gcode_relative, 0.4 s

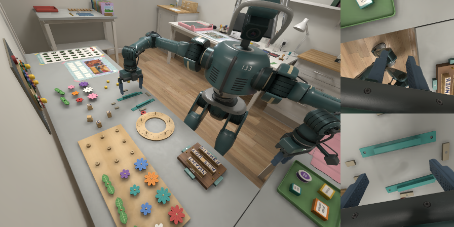R 324 -446 76, 0 1 -100, -97 26 0, 110. L 332 331 128, 1 1 -100, 76 -65 0, 34. Base. Camera 864 122 598, -66 -35 -66, -57 82 13

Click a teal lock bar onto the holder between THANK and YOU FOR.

T1 G91 G1 X-12.1 Y-20.5 Z-16.1
